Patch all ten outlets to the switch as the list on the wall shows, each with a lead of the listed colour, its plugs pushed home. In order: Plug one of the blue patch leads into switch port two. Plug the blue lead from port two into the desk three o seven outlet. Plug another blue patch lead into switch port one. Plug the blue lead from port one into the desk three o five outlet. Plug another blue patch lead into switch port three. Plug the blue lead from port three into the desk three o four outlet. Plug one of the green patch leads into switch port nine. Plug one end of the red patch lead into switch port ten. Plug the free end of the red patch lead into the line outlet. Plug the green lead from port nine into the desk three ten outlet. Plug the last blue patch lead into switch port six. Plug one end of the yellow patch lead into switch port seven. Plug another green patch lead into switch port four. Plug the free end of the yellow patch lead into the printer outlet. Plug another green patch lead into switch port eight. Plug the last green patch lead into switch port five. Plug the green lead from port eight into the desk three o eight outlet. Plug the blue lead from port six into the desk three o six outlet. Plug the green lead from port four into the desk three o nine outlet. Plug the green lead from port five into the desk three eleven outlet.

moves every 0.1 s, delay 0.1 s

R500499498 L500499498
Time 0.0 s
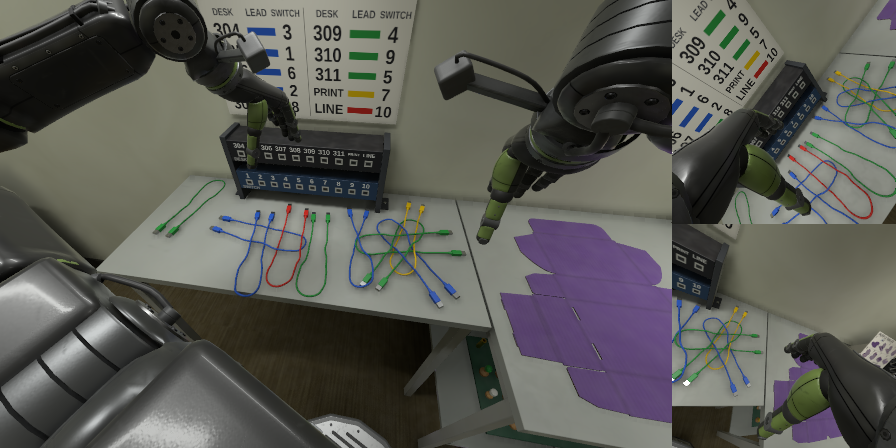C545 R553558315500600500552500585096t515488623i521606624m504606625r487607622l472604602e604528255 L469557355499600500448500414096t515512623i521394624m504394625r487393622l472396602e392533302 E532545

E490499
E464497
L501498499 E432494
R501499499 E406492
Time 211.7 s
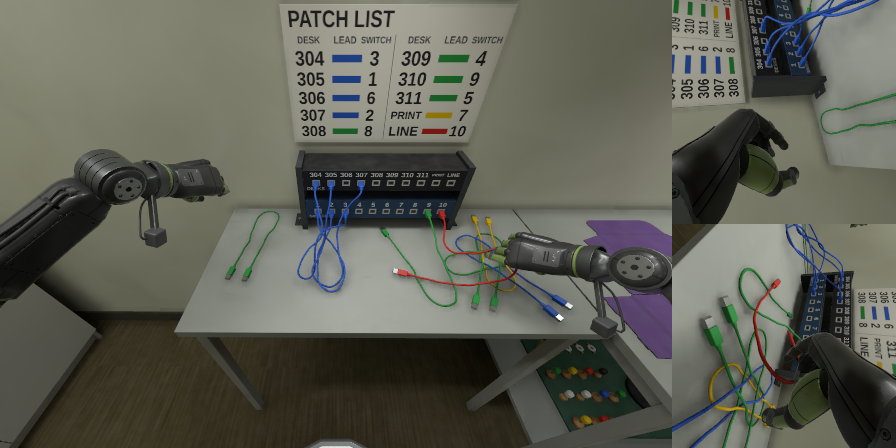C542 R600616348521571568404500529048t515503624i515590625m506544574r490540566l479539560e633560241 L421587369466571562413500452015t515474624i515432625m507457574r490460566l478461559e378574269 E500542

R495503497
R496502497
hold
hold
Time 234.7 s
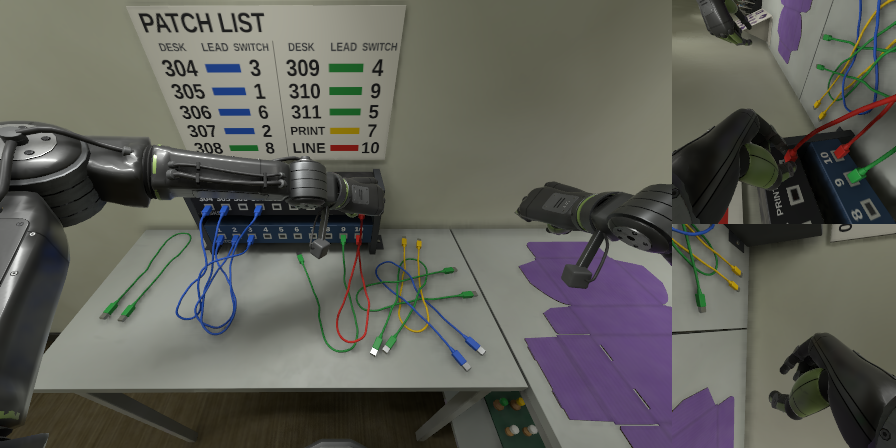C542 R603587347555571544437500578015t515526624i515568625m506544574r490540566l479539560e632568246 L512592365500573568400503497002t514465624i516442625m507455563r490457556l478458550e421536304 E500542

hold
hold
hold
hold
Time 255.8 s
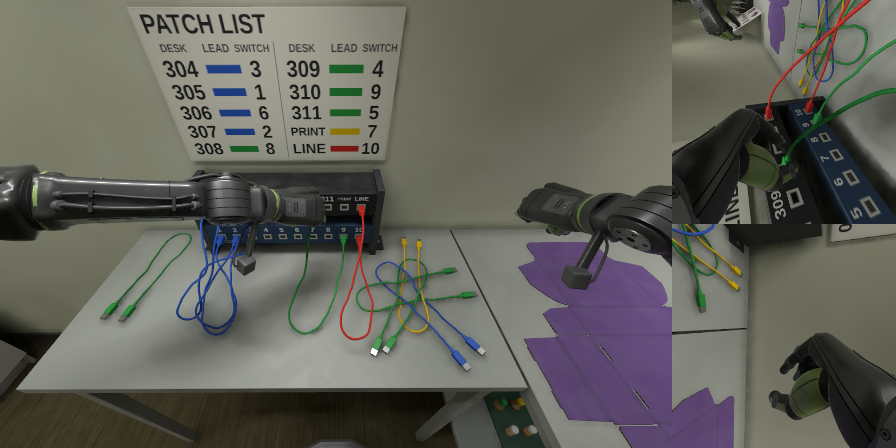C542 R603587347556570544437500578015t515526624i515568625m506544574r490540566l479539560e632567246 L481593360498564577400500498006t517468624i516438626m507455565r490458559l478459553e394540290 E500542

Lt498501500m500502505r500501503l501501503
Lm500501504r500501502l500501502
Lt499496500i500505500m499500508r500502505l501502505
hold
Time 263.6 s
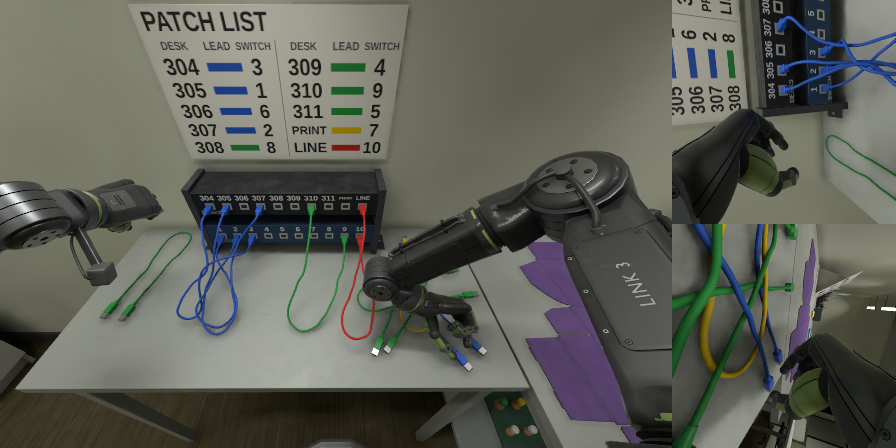C542 R561633302540565436585500552015t515526624i515568625m506544574r490540566l479539560e571546310 L395586344444571542440500420016t515475624i515432625m506456574r490460566l478461559e367551242 E500542

R502508497
L501499500
hold
hold
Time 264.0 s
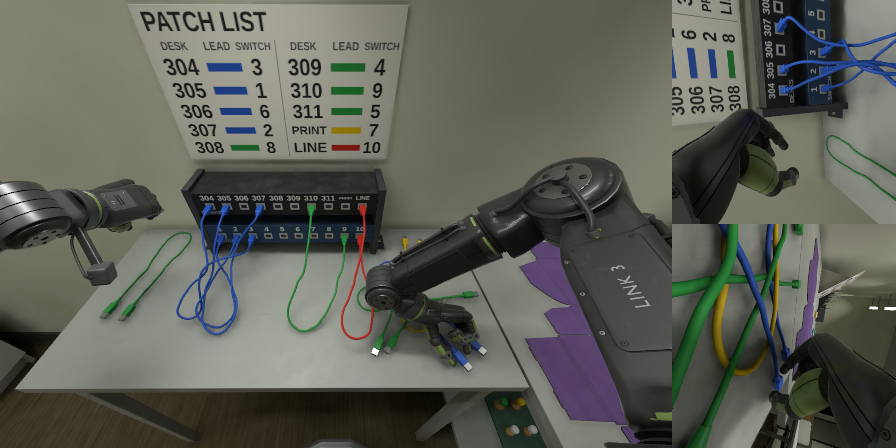C542 R561635301540566436585499552015t515526624i515568625m506544574r490540566l479539560e571548310 L395586344444571542440500420016t515475624i515432625m506456574r490460566l478461559e367551242 E500542

Rt500505500i500496500
hold
Rt500505500i500495500
Rt500504500i501495500
Rt500504500i501495500
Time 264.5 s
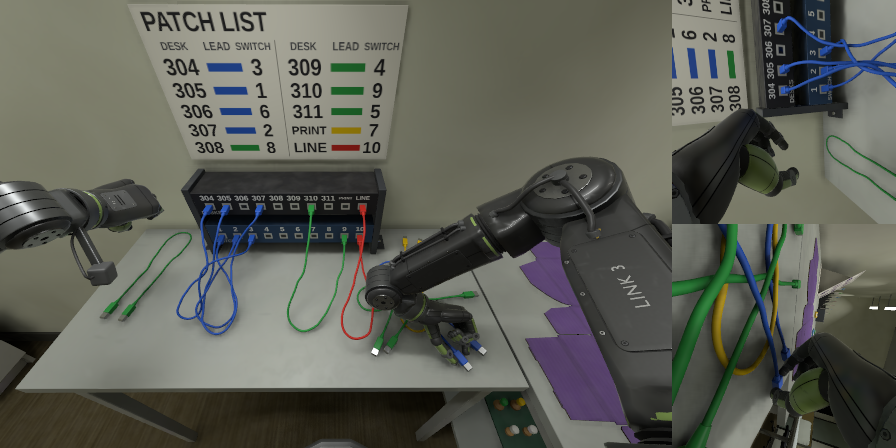C542 R561635301540566436585500552006t515532624i516562625m506544574r490540566l479539560e571547310 L395586344444571542440500420016t515475624i515432625m506456574r490460566l478461559e367551242 E500542

Rt500504500i501495500
Rt500504500i500495500
Rt500503499i500497499
Rt500509497i501491497m500500498r500500498l500500498
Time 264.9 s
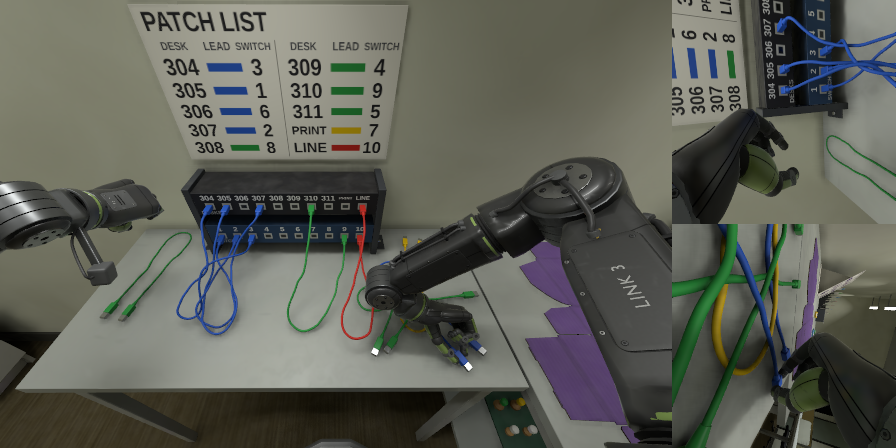C542 R561635301540566436585500552003t515534625i516560626m506544574r490540566l479539560e571547310 L395586344444571542440500420016t515475624i515432625m506456574r490460566l478461559e367551242 E500542

Rt502516494i503485494m500500497r500500497
Rt502518493i503483493l501500497
Rt502518494i503482493m500500497r500500497
Rm500500497r500500497l501501498
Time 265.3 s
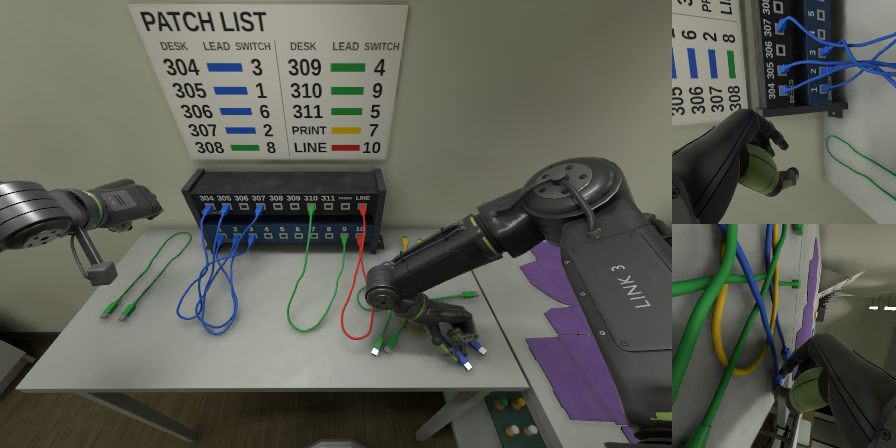C542 R561635301540566436585500552001t515535624i516559625m506544571r490540563l479539557e571547310 L395586344444571542440500420016t515475624i515432625m506456574r490460566l478461559e367551242 E500542

Rm500500497l500500498
Rm500500497r500500497l500500498
R500496500500499500500
R495481505500493500500m500500497r500500497l500501498
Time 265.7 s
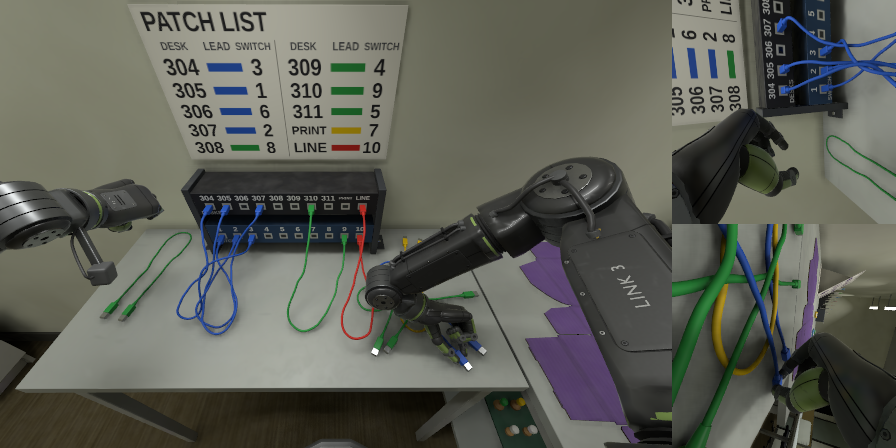C542 R561634301540566436585499553001t515535624i516559625m507544568r490540560l479540555e571547310 L395586344444571542440500420016t515475624i515432625m506456574r490460566l478461559e367551242 E500542

R490467510500486500500
R487468512500482500500
R485477511499482500500m500500497r500501498l500501498e482480499
R485483510499482499500
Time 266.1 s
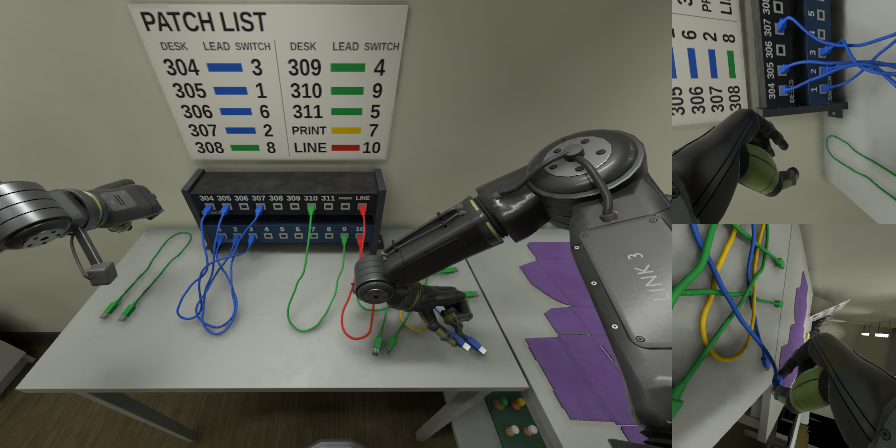C542 R555622307556565449567500574001t515535624i516559625m507544564r490541557l478541552e566537310 L395586344444571542440500420016t515475624i515432625m506456574r490460566l478461559e367551242 E500542

R485485510500481499500
R485486509500481500500m500501499r499501499
R485486508500482500500
R485485509500482500500
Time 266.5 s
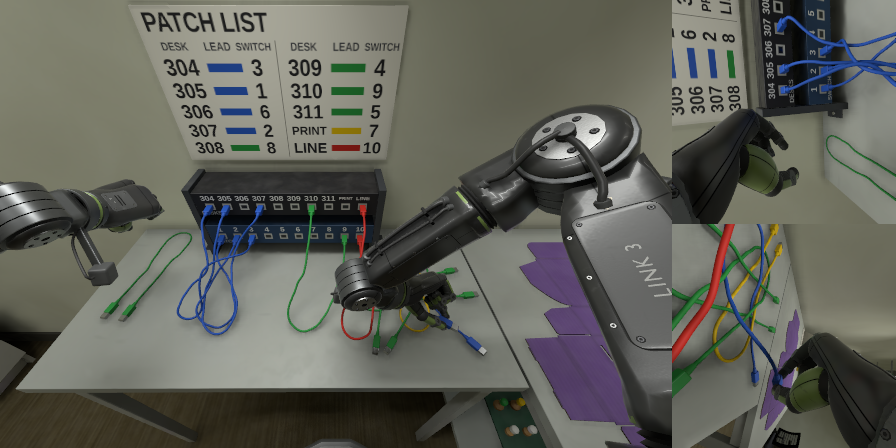C542 R548615312569564467543500590001t515535624i516559625m507545563r490542556l478541551e560532309 L395586344444571542440500420016t515475624i515432625m506456574r490460566l478461559e367551242 E500542

R485485509499482500500r500502499
R486485509499482499500
R486486508500481499500
R486486508500481500500
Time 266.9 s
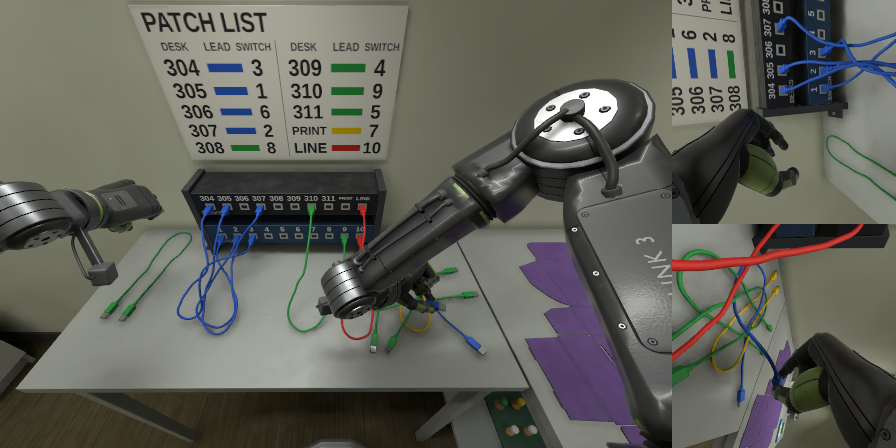C542 R543610317576563485519500598001t515535624i516559625m507545563r490543556l478542551e556526307 L395586344444571542440500420016t515475624i515432625m506456574r490460566l478461559e367551242 E500542

R486485508500482500500
R487485509500482500500e496483492
R487485509500482500500
R487485508500482500500
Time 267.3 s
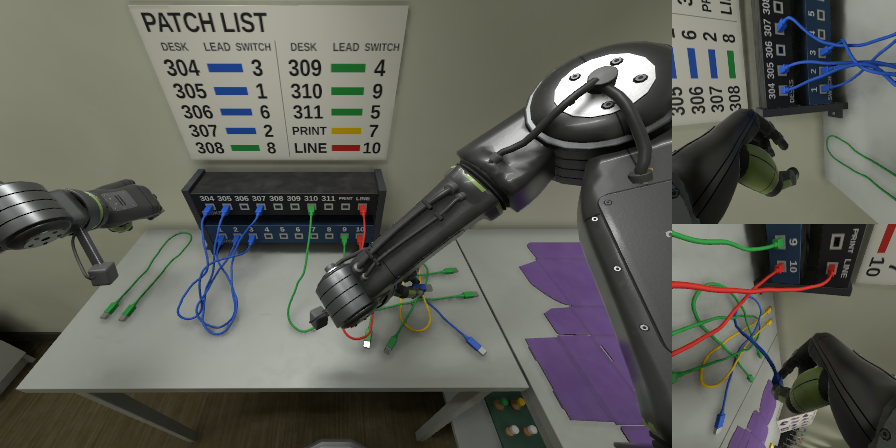C542 R536604322577563507491500600001t515535624i516559625m507545563r490543556l478542551e555519303 L395586344444571542440500420016t515475624i515432625m506456574r490460566l478461559e367551242 E500542

R487486508500481500500
R487486509500481500500e513495497
R487485509501482500500e518500499
R488485509501482500500e522504500
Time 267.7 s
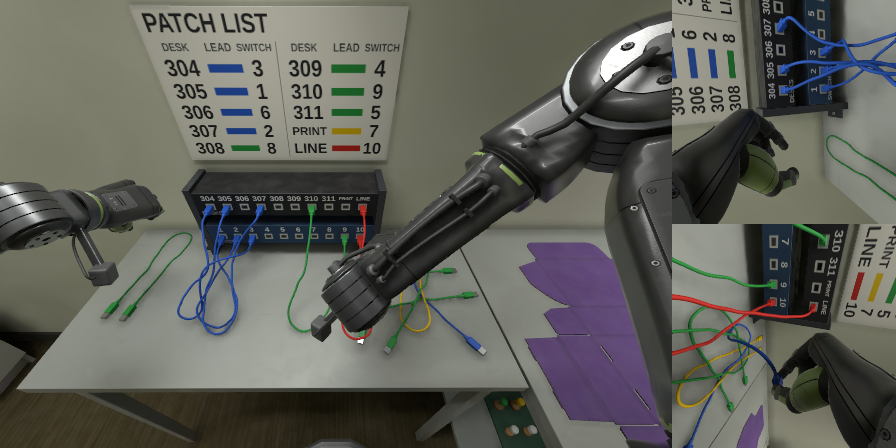C542 R529597327572562531460500592001t515535624i516559625m507545563r490543556l478542551e560516302 L395586344444571542440500420016t515475624i515432625m506456574r490460566l478461559e367551242 E500542

R488486509500481500500e521501497
R488488509500481500500e518496495
R488489509501482500500
R488491508500482500500
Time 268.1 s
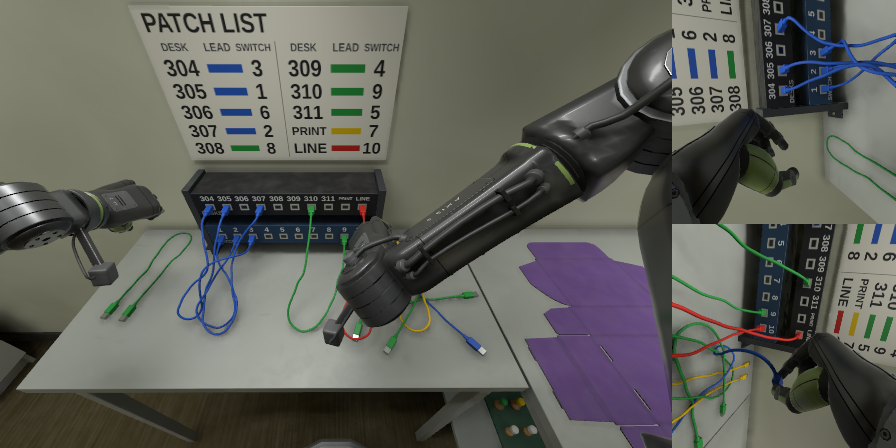C542 R523592332562562548438500579001t515535624i516559625m507545563r490543556l478542551e568515300 L395586344444571542440500420016t515475624i515432625m506456574r490460566l478461559e367551242 E500542

R488492509500481500500
R488493509500481500500
R489493509500482500500
R489493510501482500500
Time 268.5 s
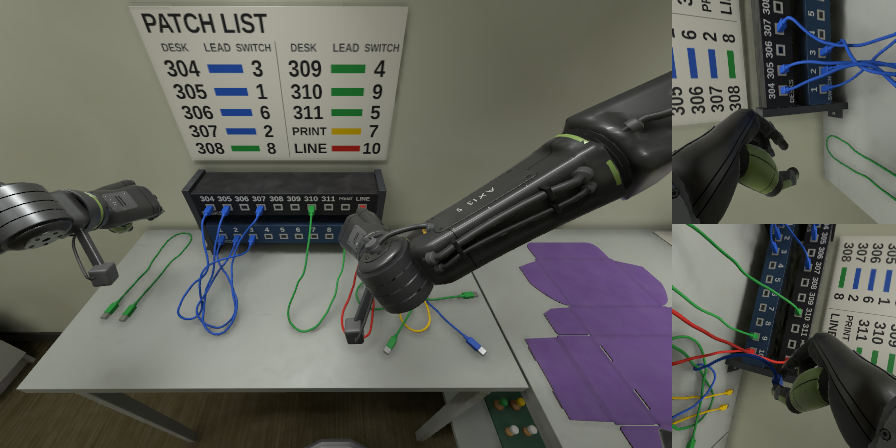C542 R517589337546561564419501558001t515535624i516559625m507545563r490543556l478542551e576514297 L395586344444571542440500420016t515475624i515432625m506456574r490460566l478461559e367551242 E500542

R489493510501481500500e518499492
R489493510500481500500
R489493510500482500500
R489494510500482501500
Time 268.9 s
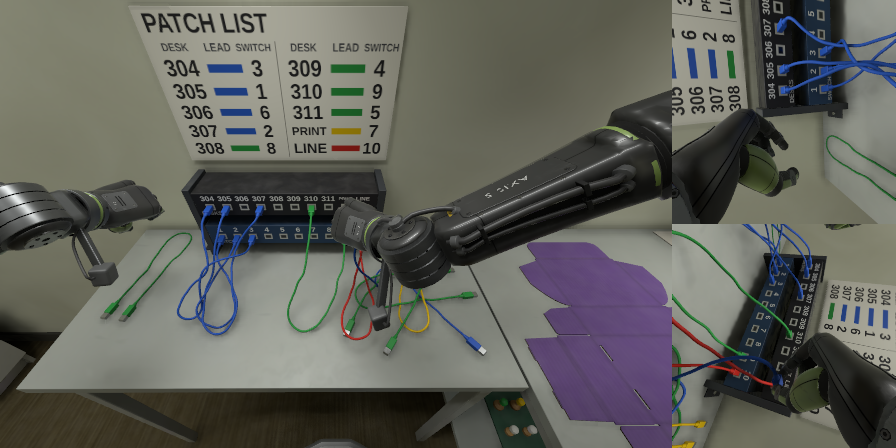C542 R510587342527561575406501533001t515535624i516559625m507545563r490543556l478542551e584514294 L395586344444571542440500420016t515475624i515432625m506456574r490460566l478461559e367551242 E500542

R489496510500481501500
R491507511500483500500
R494519513501485500500
R497530513501489501500
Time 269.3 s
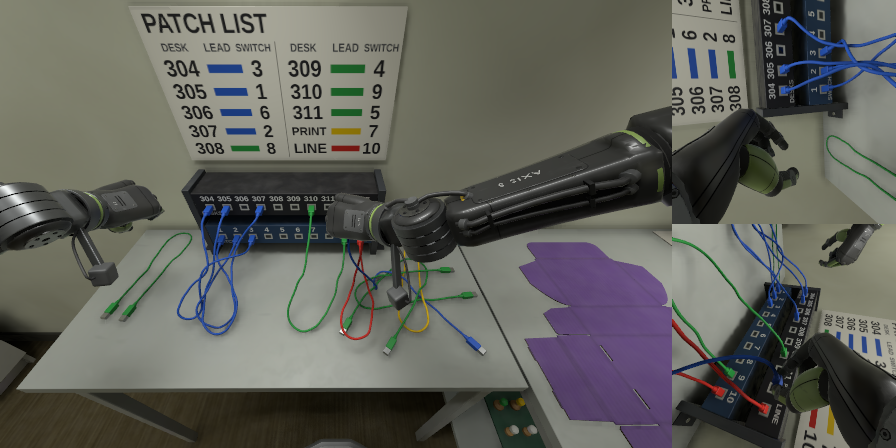C542 R505590348507560580400501508001t515535624i516559625m507545563r490543556l478542551e590521296 L395586344444571542440500420016t515475624i515432625m506456574r490460566l478461559e367551242 E500542

R499538511500493501500e503535515
R493538509500495501500e494535517
R484534507500496500500
R474523505500497500500
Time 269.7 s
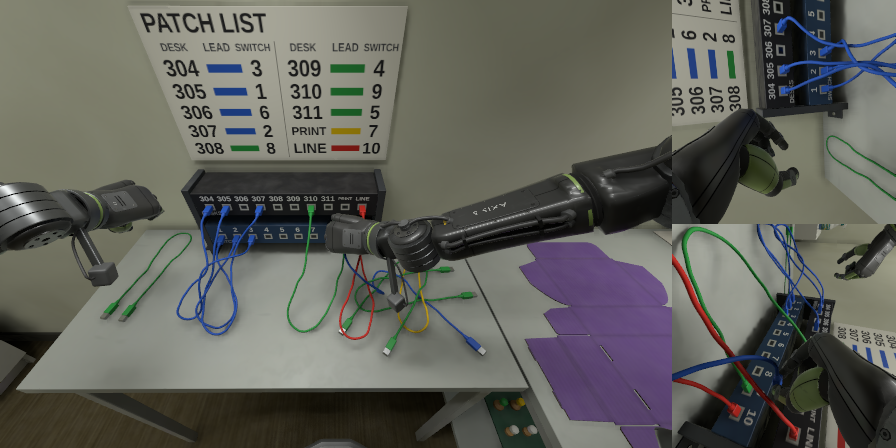C542 R501607353500560580400501499001t515536624i516559625m507545563r490543556l478542551e588536303 L395586344444571542440500420016t515475624i515432625m506456574r490460566l478461559e367551242 E500542

R465512502
R461505500
R461501499
R462500499
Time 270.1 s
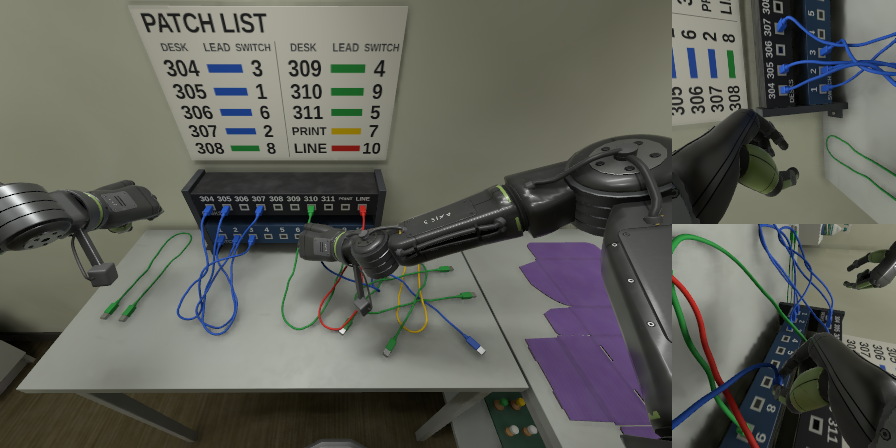C542 R484611354499560580400501498001t514535624i516559625m507545563r490543556l478542551e573540309 L395587344444571542440500420016t515475624i515432625m506456574r490460566l478461559e367551241 E500542

R463501499e467513509
R472506503e478521507
R483511508e487526505
R498515511e499520502
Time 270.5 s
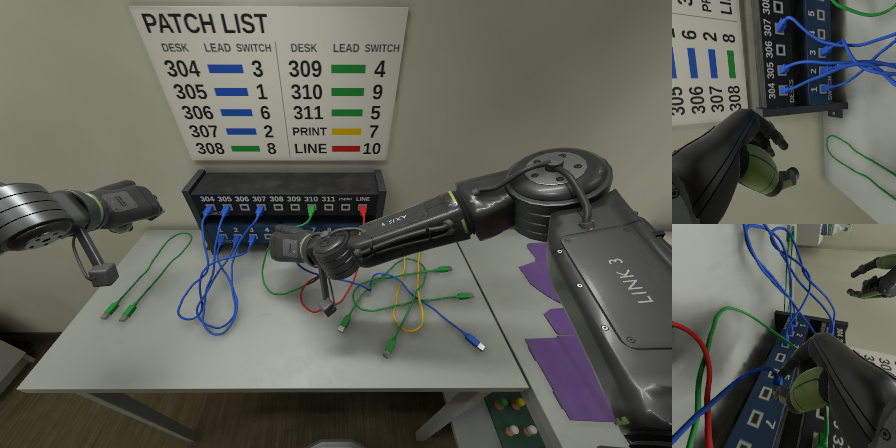C542 R472614355499560580400501498001t514535624i516559625m507545563r490543556l478541551e563548312 L395586344444571542440500420016t515475624i515432625m506456574r490460566l478461559e367551242 E500542

R508514511
R508508506
hold
R501500499
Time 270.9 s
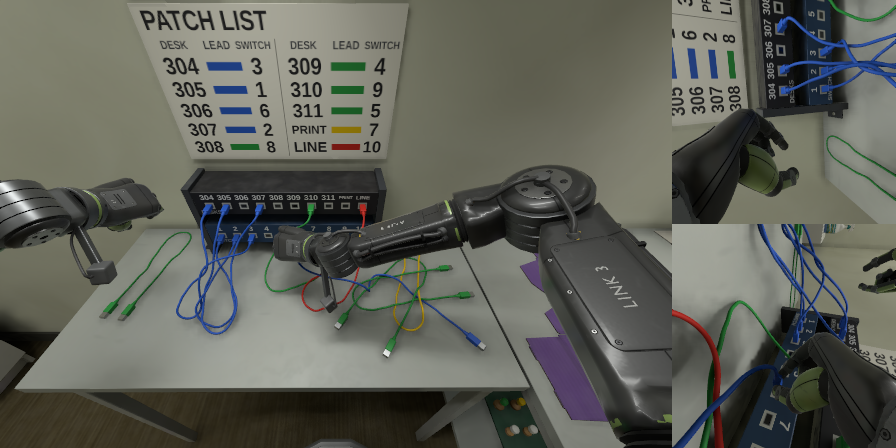C542 R473617359499560580400501498001t514535624i516559625m507545563r490543556l478541551e564551312 L395585344444571542440500420016t515475624i515432625m506456574r490460566l478461559e367551242 E500542

hold
hold
R501500502502503505500
R501500505504505509500
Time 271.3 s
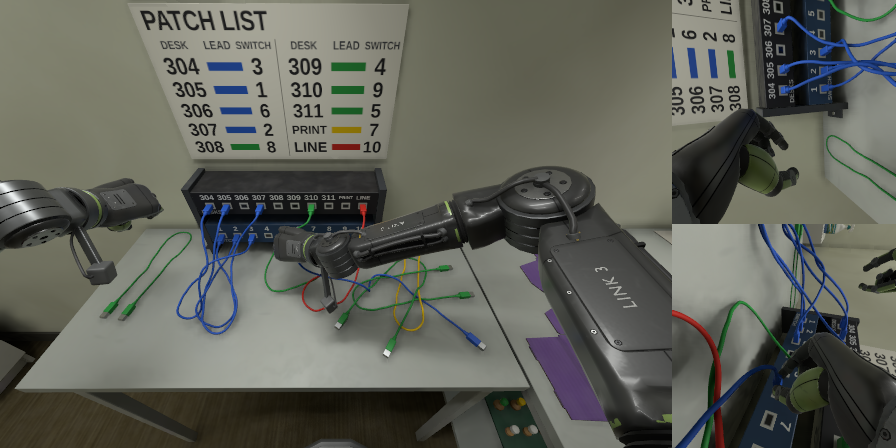C542 R473617359498559581400498499001t514535624i516559625m507545563r490543556l478541551e565554312 L395586344444571542440500420016t515475624i515432625m506456574r490460566l478461559e367551242 E500542

R502500506504503507500t503516494i503484494
R502499506502501503500
R501499505
R500499504t503516495
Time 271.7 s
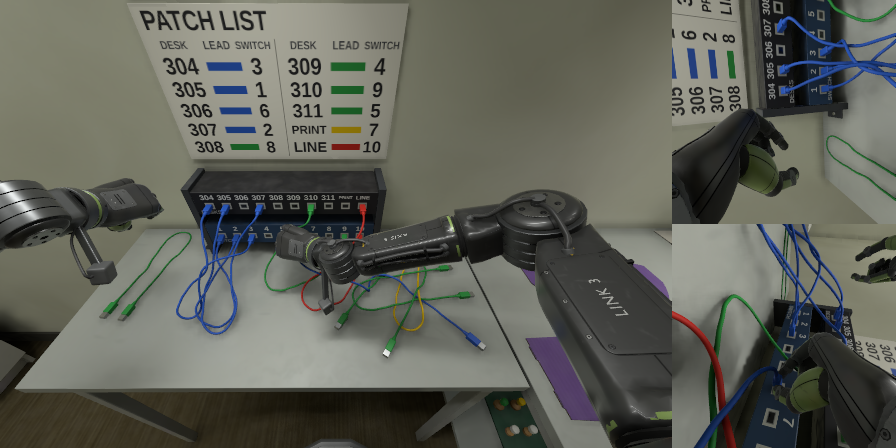C542 R473618362497556582400491502001t514535624i517559625m507545563r490543556l478542551e567559312 L395586344444571542440500420016t515475624i515432625m506456574r490460566l478461559e367551242 E500542

hold
hold
hold
R502499504t502518494i502483494
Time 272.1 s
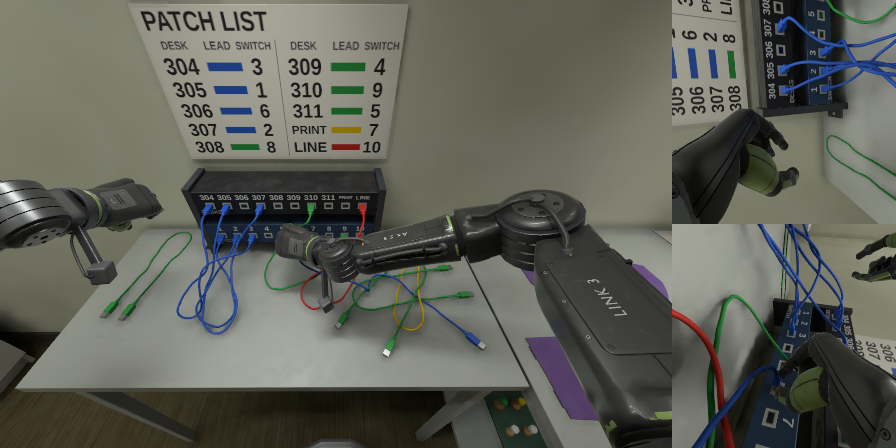C542 R473618362497556582400491502002t515535624i517558625m507545563r490543556l478542551e567559312 L395586344444571542440500420016t515475624i515432625m506456574r490460566l478461559e367551242 E500542

R502498506i502483493
R502498508
R502499509t502519493i503482493
hold
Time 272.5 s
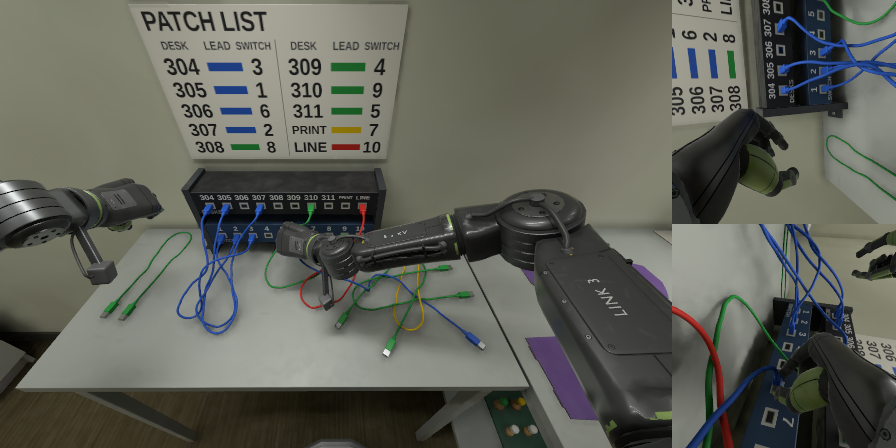C542 R473617364496557582400491502002t515535624i516558625m507545563r490543556l478541551e567559312 L395585345444571542440500420016t515475624i515432625m506456574r490460566l478461559e367551243 E500542

R503499507
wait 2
R501500503t502517494i503485494m500500501r500500501
R500500499t501509497i501493497m500500502r500499502l500499501
R500500499t501500500i500502500m500500506r500498505l501498506
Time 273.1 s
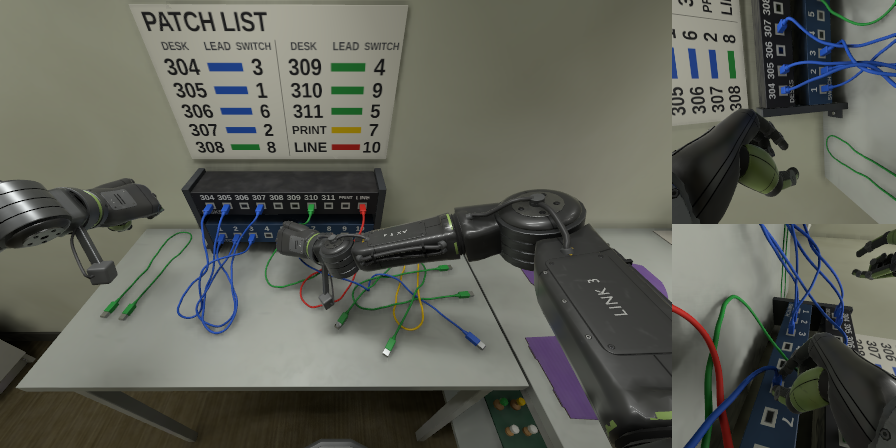C542 R473617364497556583400491502002t515535624i516558625m507545563r490543556l478541551e567560312 L395585344444571542440500420016t515475624i515432625m506456574r490460566l478461559e367551242 E500542

R500500499t501496500i499505500m500499506r500497508l500498505
R500500495500499497500i499505501r500498507l500499505
R500500492499497495500t501497500i499504501m499500503l500500503
R500500490499497494500t500499500i499501500r500500502l501500504
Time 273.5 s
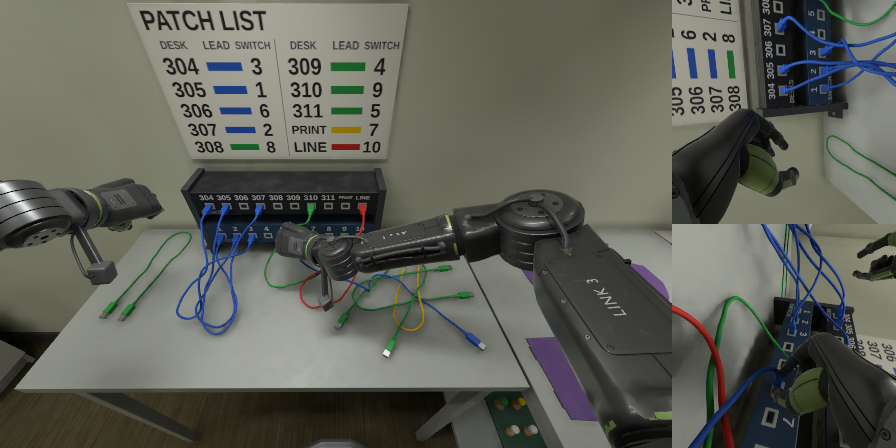C542 R473618362498557582400494501008t515531624i515563625m507544569r490540564l478539557e566557312 L395586344444571542440500420016t515475624i515432625m506456574r490460566l478461559e367551242 E500542

R501501490499497495500m500500502r500500502l501500504
R502500493500498497500t500501500i500499500m500500502l501500504
Rm500500502l500500503
Rm500500502l500500501
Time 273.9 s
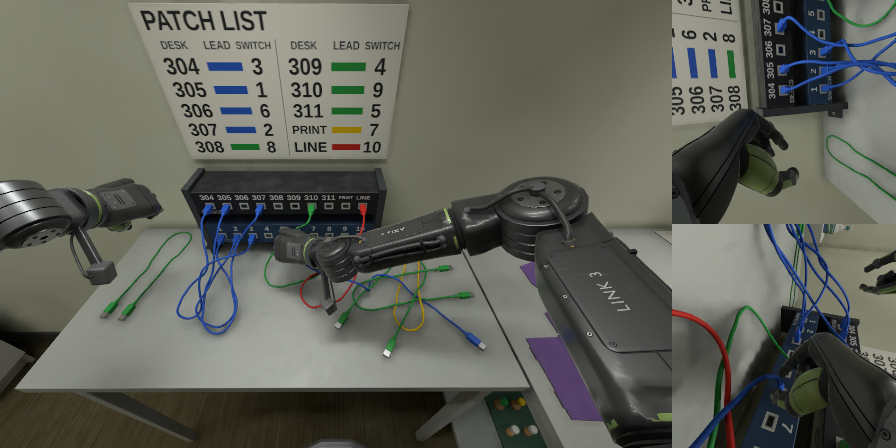C542 R473618359498557582400500498008t515530624i515563626m506544572r490540566l479539561e565555312 L395586344444571542440500420016t515475624i515432625m506456574r490460566l478461559e367551242 E500542

Rm500500502l500500499
Rl500500498
Rt500505500i501494500l500500498
hold
Rt500505500i501493500
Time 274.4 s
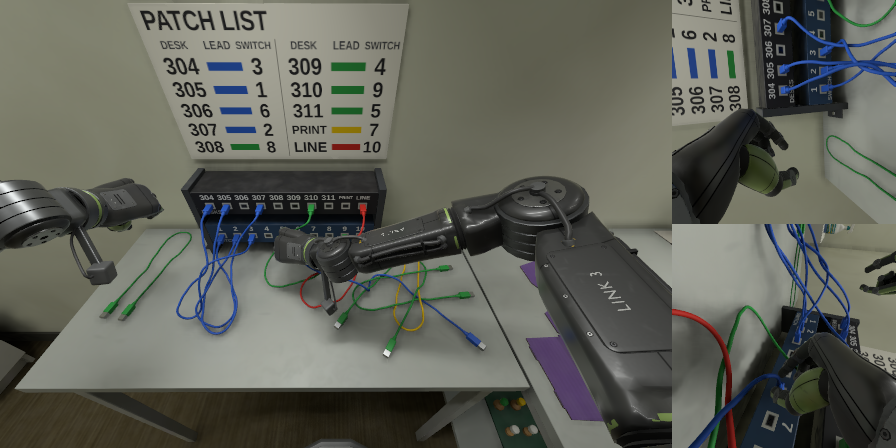C542 R473618359498557582400500498002t515534625i516558626m506544574r490540566l479539560e565555312 L395586344444571542440500420016t515475624i515432625m506456574r490460566l478461559e367551242 E500542

Rt500499500i501493500
Ri501494500
Rt500505499i501495498
Rt500512497i501492496m500499498r500500498l500500498
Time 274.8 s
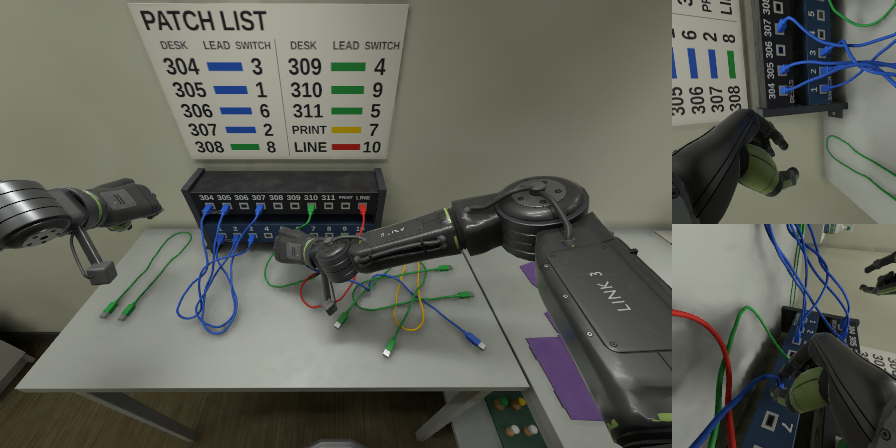C542 R473618359498557582400500498000t515533625i517553626m506544574r490540566l479539560e565555312 L395586344444571542440500420016t515475624i515432625m506456574r490460566l478461559e367551242 E500542

R501499500i501493497m500500497r500500497
Rt500512497i501492497l501500497
Rt501512497i502490497m500500497r500500497
Rt501513496i502489496m500500497r500500497l501501497
Rt501514495i502488495m500500497r500500497
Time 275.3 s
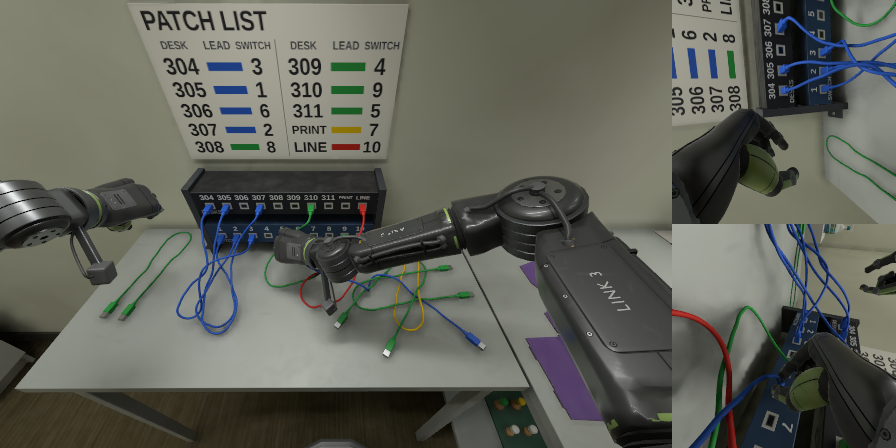C542 R473618359498557582400500498000t516536625i517553625m506544569r490540562l479540556e565555312 L395586344444571542440500420016t515475624i515432625m506456574r490460566l478461559e367551242 E500542

Rt501515495i502487495m500500497r500500497l500500498
R501499503t501516494i502486494r500501498l500501498
R501498506t501517494i502485494m500500499l500500499
R501498508t501518494i502484493r499501500
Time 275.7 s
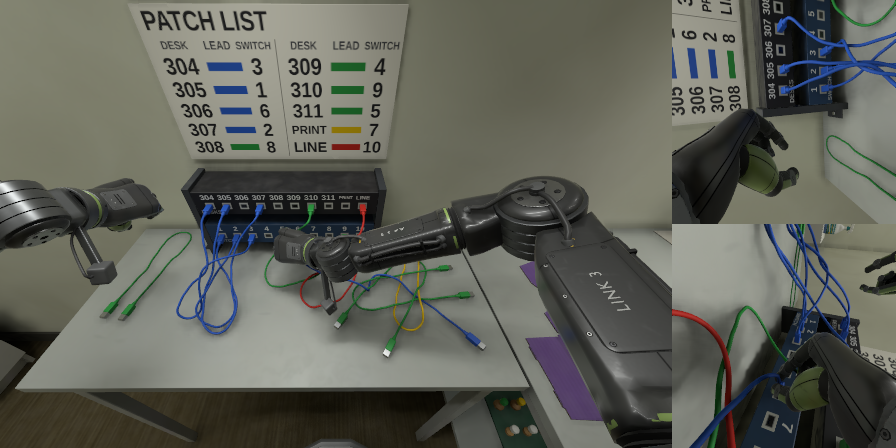C542 R473618360498558582400500497000t516536624i518553625m506544567r491541559l479541554e565555312 L395585344444571542440500420016t515475624i515432625m506456574r490460566l478461559e367551242 E500542

R502498510t501519493i502482492m500500501l500500501
R502498511t500520493
R502497511t498519492i495483492
R503496514t500519492i503481491
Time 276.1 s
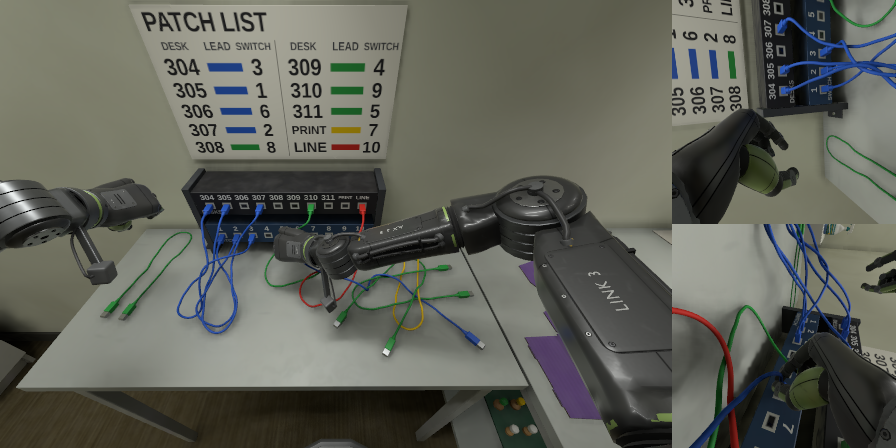C542 R473619361498559581400500497000t517539624i517551625m506544568r490541560l478541554e564555313 L395585345444571543440500420016t515475624i515432625m506456574r490460566l478461559e367551243 E500542

R503495514t501520492i504480491
Rt501521491i504479490m500500499r500501499l500500499
Rt501523490i504479489
Rt501524489i504477488
R504495513
Rt501526488i504476487m500500499
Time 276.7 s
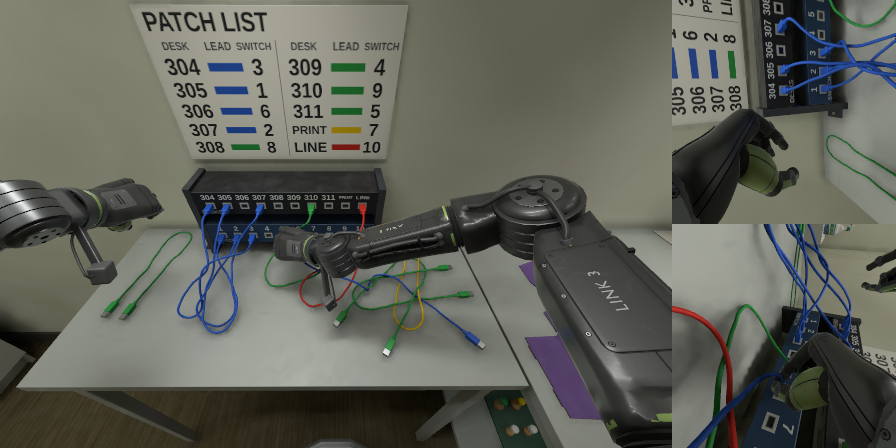C542 R473619361497559581400500497000t518539624i518550625m506544566r490542559l478541554e564554313 L395585345444571543440500420016t515475624i515432625m506456574r490460566l478461559e367551243 E500542

Rt501527488i504475486r500500499
R503496511
R502497506t500518492i502484491m500500501r500500501l501500501e498495500
R501498500t498501498i499503498m500500505r500500503l501498503e497498501
R501498499t497488501i498516501m500500506r500499504l501498504
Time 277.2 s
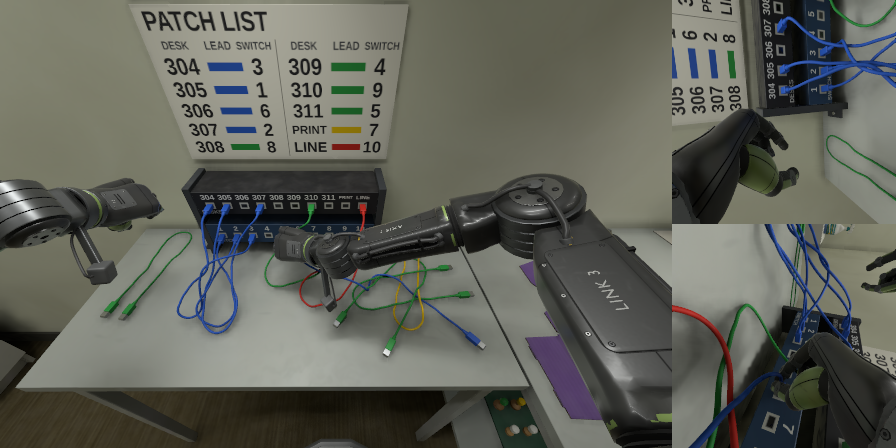C542 R473620361498558582400500498000t518539623i518551624m506544567r490542560l479540554e564555312 L395586344444571542440500420016t515475624i515432625m506456574r490460566l478461559e367551242 E500542

R500498499t496486501i497518501m500500506
Rt496485501i497520502m500499503r500500502l500500502
R501496495t497490500i499507500m500500502r500500502l500500503
R505487481t499498500i499501500r500500502l500500502
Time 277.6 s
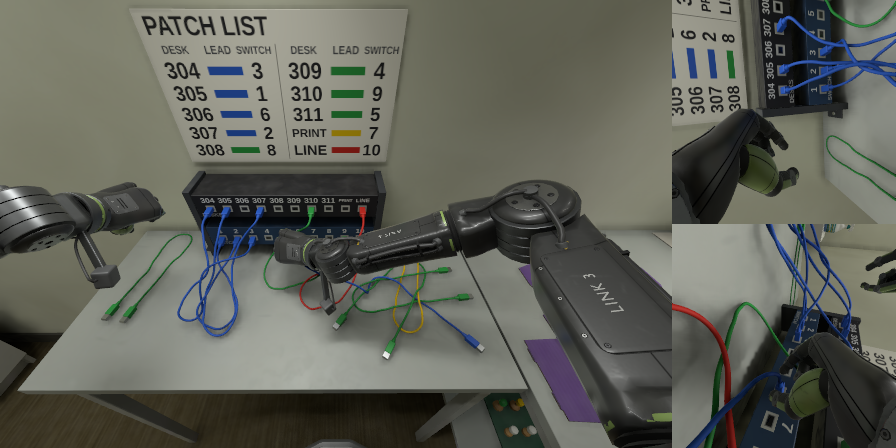C542 R473620360498557582400500498018t515524624i515570625m506543573r490541563l479539558e564556312 L395588344444571542440500420016t515475624i515432625m506456574r490460566l478461559e367552242 E500542

R513478471t500501500i500498500m500500501r500500502
R530481479t501503500i500498500r500500502
R544489494e538486489
R551492501e542488485
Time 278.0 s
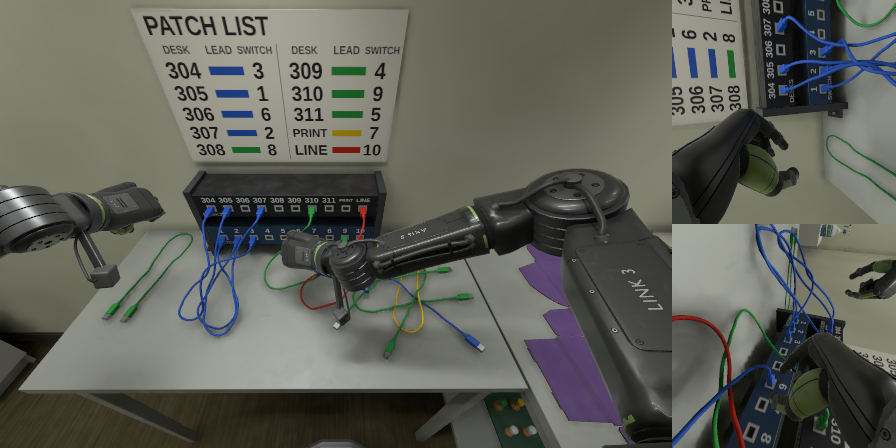C542 R484612352498557582400500498015t515525624i515568625m507543574r490541566l479539559e577549309 L395587344444571543440500420016t515475624i515432625m506456574r490460566l478461559e367551242 E500542

R550490501
R543480498
R534471493
R520460489499501499500
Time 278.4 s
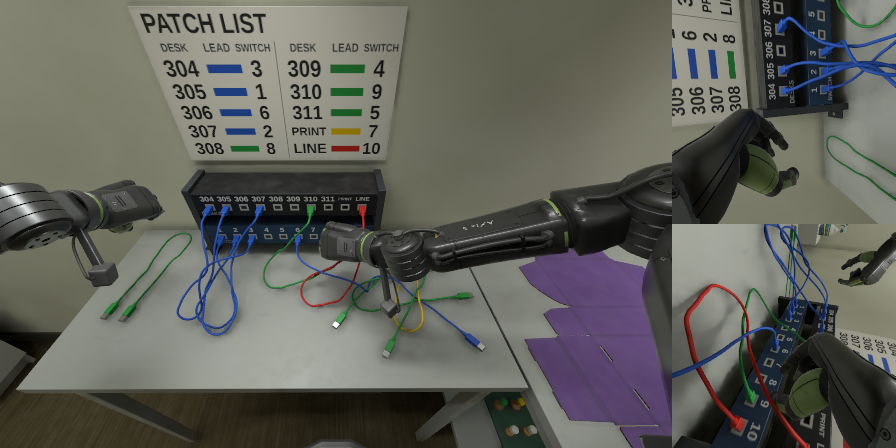C542 R503604352498557582400500497015t515526624i515568625m507543574r490541566l479539559e594541300 L395586344444571542440500420016t515475624i515432625m506456574r490460566l478461559e367551241 E500542

R510455488
R514461492500503500500e508463480
R525473497500504500500e515475477
R538487503500505500500e523490476
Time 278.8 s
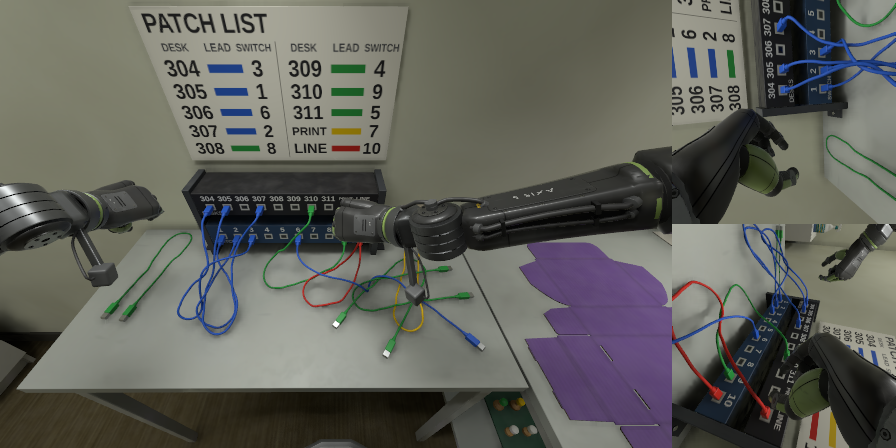C542 R513587349501557582400500502015t515526624i515568625m507543574r490541566l479539559e601526291 L395586344444571542440500420016t515475624i515432625m506456574r490460566l478461559e367551242 E500542

R546500508500506500500
R545514509500506500500
R540525509500505500500e524528487
R534533507500504500500e522537490
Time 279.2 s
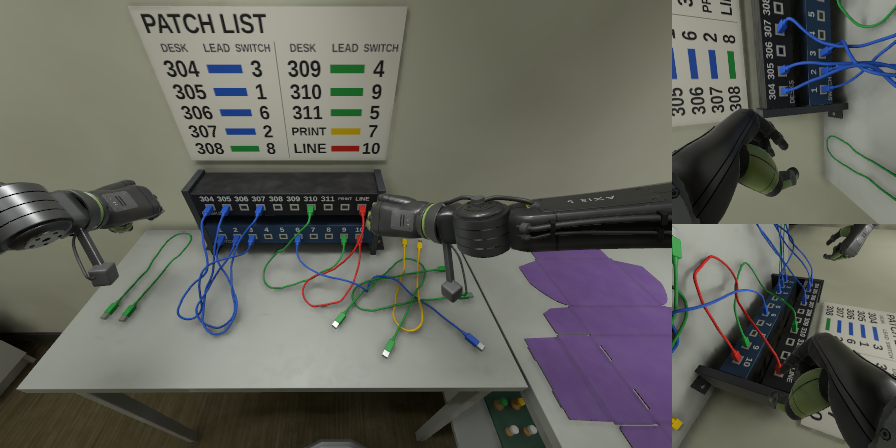C542 R529593353507558581400500509015t515526624i515568625m507543574r490541566l479539559e612533283 L395586344444571542440500420016t515475624i515432625m506456574r490460566l478461559e367551242 E500542

R530538506500504500500e517538493
R527539508500503500500e513535494
R524539512500503500500e507532498
R521536521500503500500
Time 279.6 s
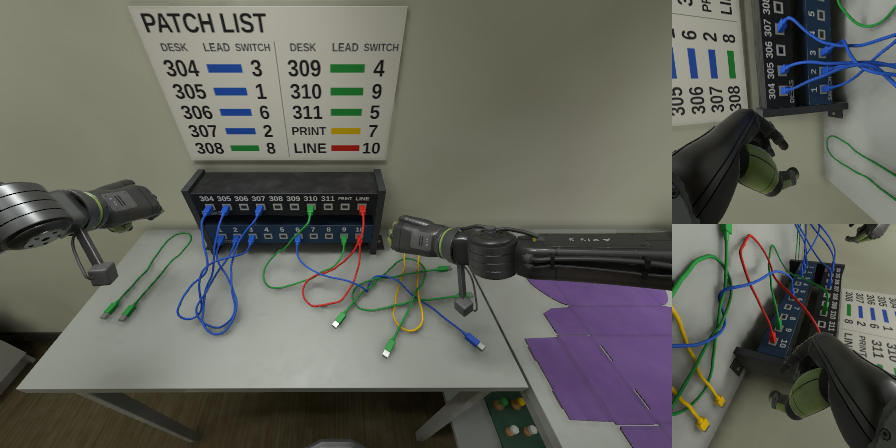C542 R541611357512558581401500514015t515526624i515568625m507543574r490541566l479539559e618548281 L395586344444571542440500420016t515475624i515432625m506456574r490460566l478461559e367551242 E500542

R517530531500502500500
R514526536500502500500
R511523537
R508523528501501500500
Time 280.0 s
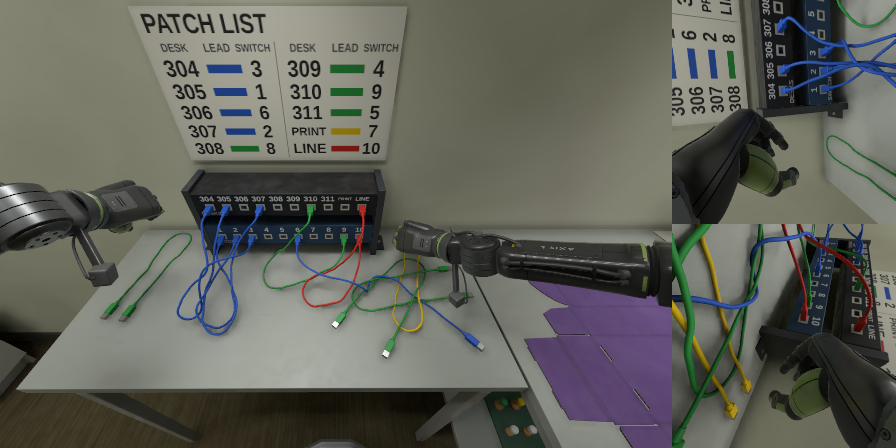C542 R548624373514558580402500517015t515526624i515568625m507543574r490541566l479539559e614558286 L395587344444571542440500420016t515475624i515432625m506456574r490460566l478461559e367551242 E500542

R505523518501501500500
R502514508500501500500
hold
hold
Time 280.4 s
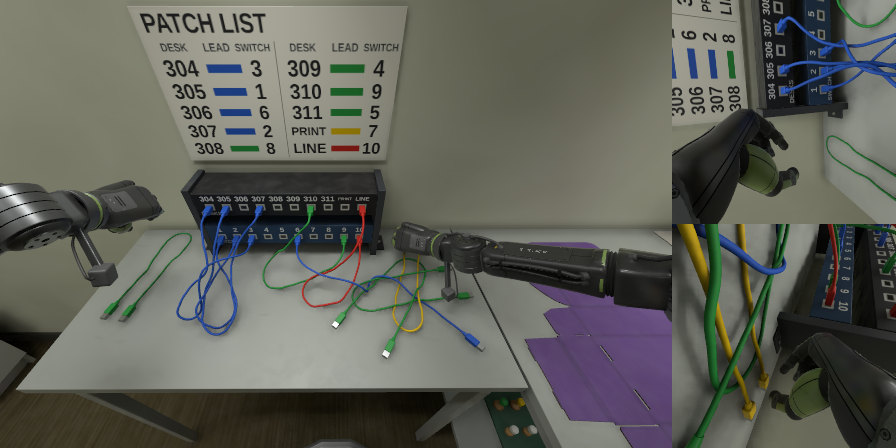C542 R549630378515558580402500518015t515526624i515568625m507543574r490541566l479539559e611564289 L395586344444571542440500420016t515475624i515432625m506456574r490460566l478461559e367551241 E500542

R501499499
R501500499
R501505500
R501509502500501500500
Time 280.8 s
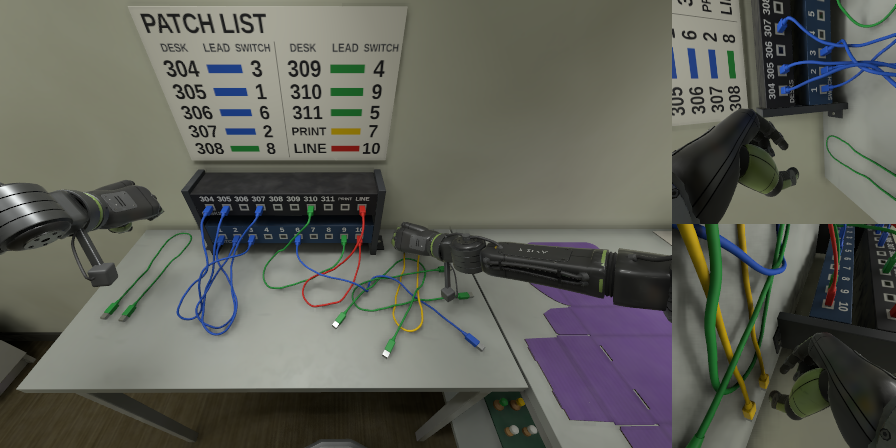C542 R549632378516558580402501519015t515526624i515568625m507543574r490541566l479539559e611565289 L395586344444571542440500420016t515475624i515432625m506456574r490460566l478461559e367551242 E500542

R501511503
R501511502500501500500
R501506501
R500501499
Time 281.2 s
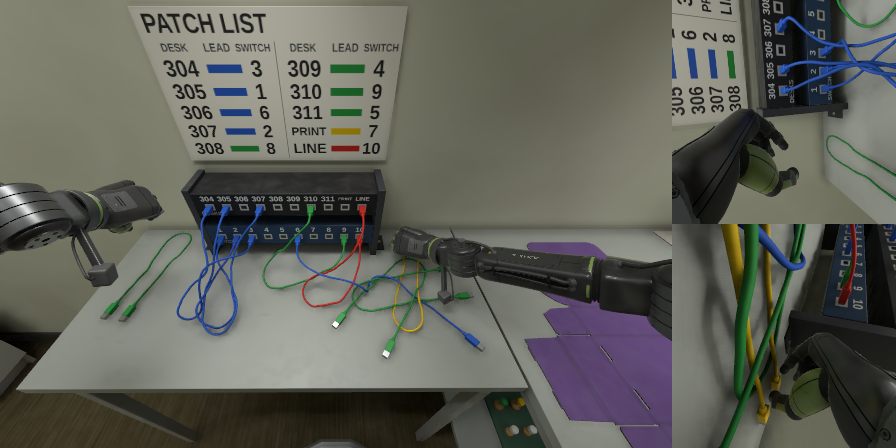C542 R549636379517558580402501520015t515526624i515568625m507543574r490541566l479539559e610569289 L395586344444571542440500420016t515475624i515432625m506456574r490460566l478461559e367551241 E500542

hold
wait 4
R500498500
hold
hold
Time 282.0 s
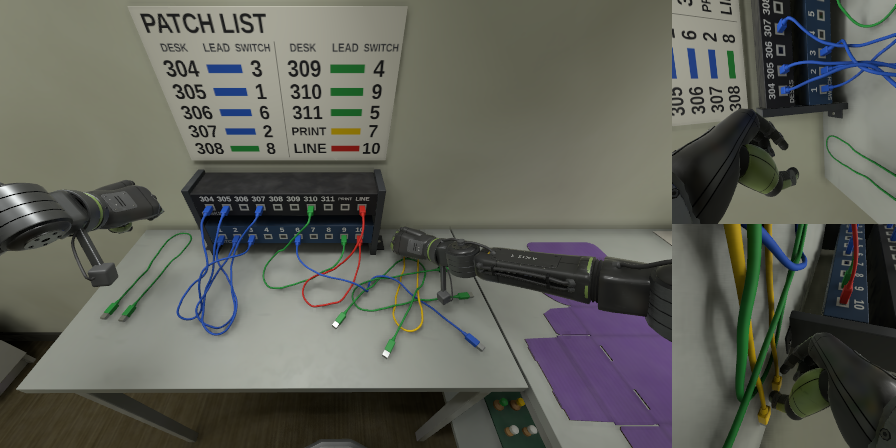C542 R549636379517558580402501520015t515526624i515568625m507543574r490541566l479539559e610569289 L395586344444571542440500420016t515475624i515432625m506456574r490460566l478461559e367551241 E500542

hold
Rt500504500i500495500
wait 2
Rt499503500i500495500
Rt499503500i500495500
